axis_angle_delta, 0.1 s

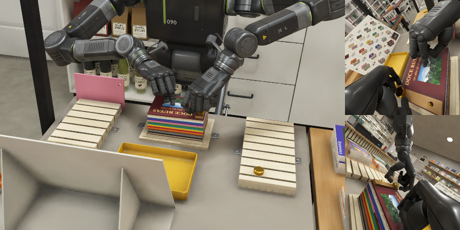R 497 59 883, 36 43 -83, 53 64 57, 0, tips 21 44 80, 17 48 124, 6 44 74, -10 40 66, -22 38 59. L 532 149 884, 1 -1 -100, -73 69 -2, 18, tips 17 -24 106, 17 -71 107, 7 -43 74, -10 -40 66, -21 -39 60. Camera 1547 304 1531, -82 -19 -54, -24 97 2

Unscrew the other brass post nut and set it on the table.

right position: 0.1 -0.1 -2.3; rotation: -0.71 0.69 -0.15 2.3; thumb: 0.0 0.0 0.0; index: 0.4 -1.7 -0.8; middle: 0.0 0.0 0.0; ring: 0.0 0.0 0.1; little: 0.0 0.0 0.0
left position: 0.4 0.3 -0.1; rotation: 0.51 0.86 -0.01 0.7; gripper: 1.9; thumb: -0.1 0.0 0.0; index: 0.0 0.0 0.0; middle: 0.0 0.0 0.0; little: 0.0 0.0 -0.1
